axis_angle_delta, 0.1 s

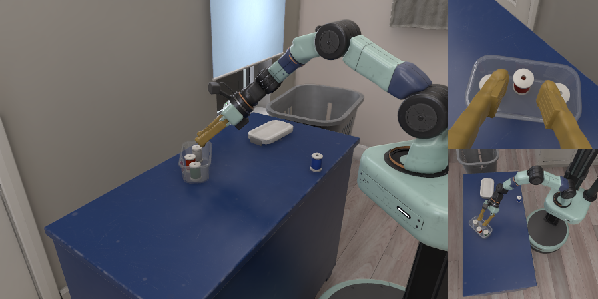R 409 -349 102, 74 -16 -65, -31 -94 -12, 32. Camera 579 486 502, -23 -86 -46, -96 27 -3

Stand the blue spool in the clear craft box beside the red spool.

position: -5.3 1.8 0.9; rotation: -0.09 0.92 -0.38 3.9
